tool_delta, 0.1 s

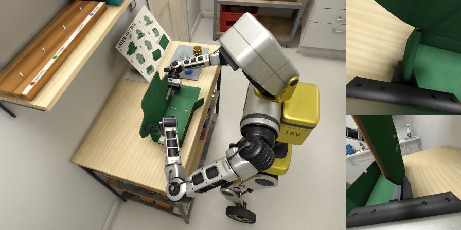R -162 964 774, -32 21 -92, -94 0 33, 3. L -170 1019 536, -24 97 7, 32 1 95, 10. Base. Camera 1892, -11 82 56, 99 13 0

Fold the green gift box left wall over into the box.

R500500501500500500497 L495501515499499500498 B500500500
